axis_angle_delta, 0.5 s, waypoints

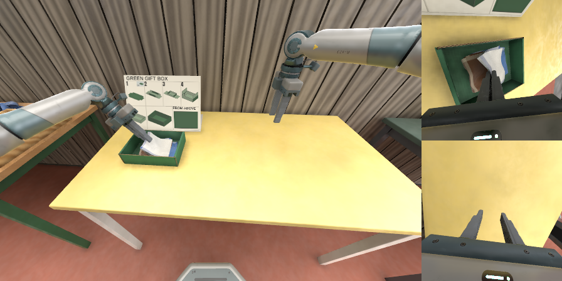R 666 -279 181, 0 0 -100, -100 0 0, 49. L 631 290 76, -4 -54 -84, -6 -84 54, 3. Base. Head 0 41. Camera 140 0 507, 75 0 -66, 0 -100 0

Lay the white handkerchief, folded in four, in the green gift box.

right position: 0.0 0.0 0.0; rotation: 0.99 0.16 0.04 0.1
left position: 0.2 1.7 -1.9; rotation: -0.99 0.13 0.00 5.6; gripper: 0.5
base: 0.0 0.0 0.0
head: -0.2 0.0
